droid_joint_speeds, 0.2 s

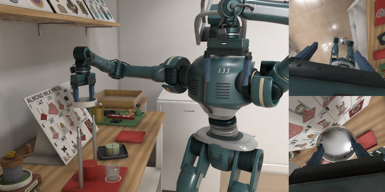R joints 90 75 -70 93 -88 110 -79, 423 -452 210, 1 1 -100, -99 -14 -1, 82. L joints 149 39 -117 100 135 -97 53, 375 181 362, 0 0 -100, 0 -100 0, 110. Torso joints 412. Base. Camera 1154 527 491, -74 -64 -21, -65 76 0

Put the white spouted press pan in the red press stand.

[0.00, -0.04, -0.01, -0.03, -0.01, 0.01, 0.01, 0.24, -0.03, 0.00, -0.01, -0.03, -0.02, 0.00, -0.03, 0.00, 0.000, 0.087, 0.047, 0.00]
